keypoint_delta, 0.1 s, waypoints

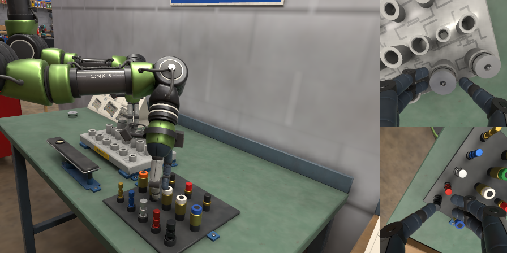R -41 319 520, 0 100 0, 7 0 100, 23, tips 0 -20 145, 12 19 146, -12 19 146. L -201 356 1040, 0 100 -4, -29 3 96, 47, tips 0 33 146, 12 -31 147, -12 -31 147. Base. Camera 440, 3 32 95, 100 -9 0

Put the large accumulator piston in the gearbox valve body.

R500500500499500496500500505t500500500i500500500m500500500 L495482504502500495500500504t500500500i500499500m500499500 B500501500
